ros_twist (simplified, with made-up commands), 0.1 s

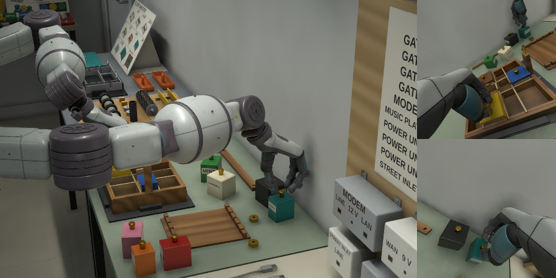R 993 -304 948, 0 -1 -100, 100 -5 0, 23, tips 21 37 153, 34 80 155, 9 81 154. L 615 24 947, 0 3 -100, -99 -13 -1, 7, tips 21 -45 154, 34 -72 155, 9 -72 155. Base. Camera 363 -1605 1708, 29 87 -40, 95 -32 -2

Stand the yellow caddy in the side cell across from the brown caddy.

right_twist: {linear: {x: 0.001, y: 0.001, z: -0.041}, angular: {x: 0.08, y: -0.01, z: 0.00}}
right_gripper: {position: 0.016}
right_thumb: {thumb_x: 0.000, thumb_y: 0.013, thumb_z: 0.000}
right_index: {index_x: 0.000, index_y: -0.021, index_z: 0.000}
right_middle: {middle_x: 0.000, middle_y: -0.019, middle_z: 0.000}
left_twist: {linear: {x: 0.000, y: 0.000, z: 0.000}, angular: {x: 0.00, y: 0.00, z: 0.00}}
left_gripper: {position: 0.009}
left_thumb: {thumb_x: 0.001, thumb_y: 0.012, thumb_z: 0.001}
left_index: {index_x: 0.000, index_y: 0.000, index_z: 0.000}
left_middle: {middle_x: 0.000, middle_y: 0.000, middle_z: 0.000}
cmd_vel: {linear: {x: 0.000, y: 0.000}, angular: {z: 0.00}}
